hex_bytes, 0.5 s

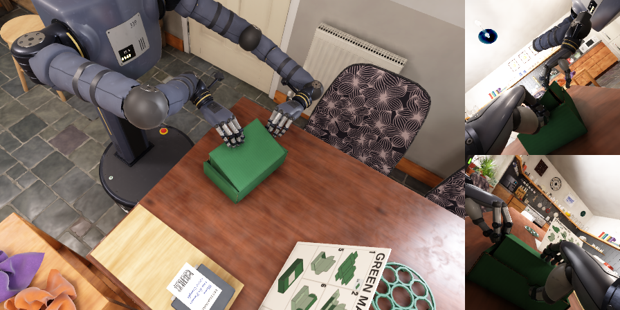R 47 757 554, 36 85 -38, 59 -52 -62, 63, tips 16 8 124, 21 87 125, 4 86 125, -13 85 121, -27 85 110. L 175 781 610, -50 70 -52, 50 72 49, 0, tips 14 -42 124, 21 -52 126, 3 -56 126, -13 -47 122, -27 -49 109. Base. Camera 1612, 5 84 54, 100 -6 0

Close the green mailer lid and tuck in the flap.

8007139229098147EF5888008008007FE7DD80080080080080080080080080E7F3800800800800800800FFF800800800800800800800800800800800800800800800800800800
